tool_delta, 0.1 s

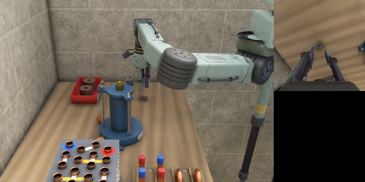R 25 506 1057, 0 100 -1, -38 -1 -92, 34. Base. Camera 568, 0 45 89, 100 0 0

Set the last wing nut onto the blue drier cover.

R500499501500500500500 B500500500
